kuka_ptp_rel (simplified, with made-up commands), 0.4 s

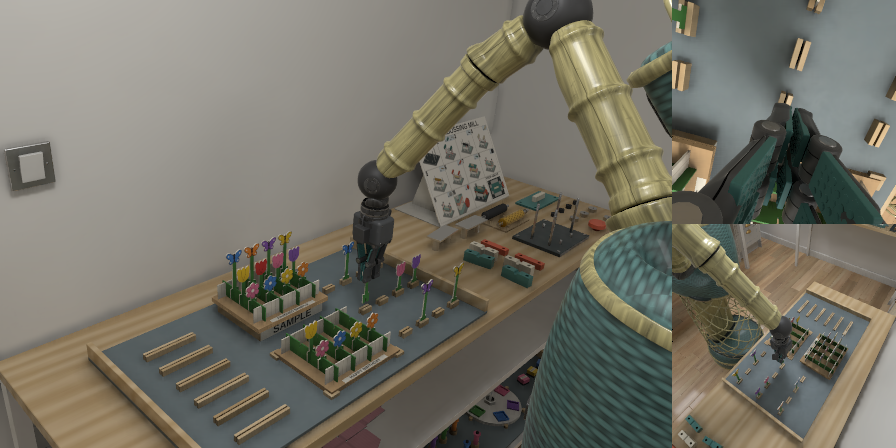R joints 143 22 2 110 -32 -36 114, 693 -357 121, 0 1 -100, -99 16 0, 2. Torso joints 613. Base. Camera 53 749 833, 50 -75 -42, -82 -57 5

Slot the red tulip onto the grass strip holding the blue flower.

PTP_REL {A1 2.60, A2 -4.88, A3 3.95, A4 3.35, A5 2.58, A6 -0.28, A7 4.83}
GRIP(0.0)
